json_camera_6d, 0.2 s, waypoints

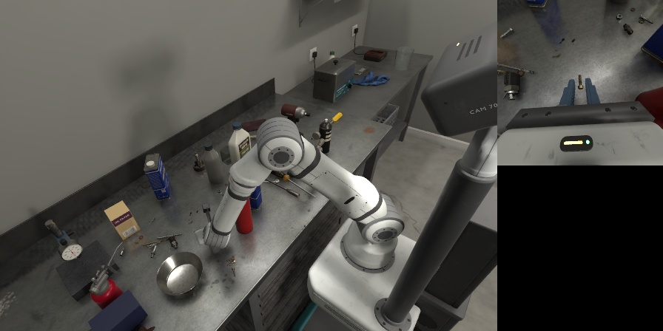R -151 243 1043, -25 15 96, 89 -35 28, 20. Base. Camera 853, -10 -76 -64
{"arm": {"position": [-0.151, 0.243, 1.043], "rotation": [-0.375, -0.926, 0.044, 0.893, -0.349, 0.283], "gripper": 0.020}, "base": [0.000, 0.000, 0.000]}

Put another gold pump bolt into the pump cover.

{"arm": {"position": [-0.151, 0.243, 1.043], "rotation": [-0.376, -0.926, 0.044, 0.893, -0.349, 0.284], "gripper": 0.001}, "base": [0.000, 0.000, 0.000]}
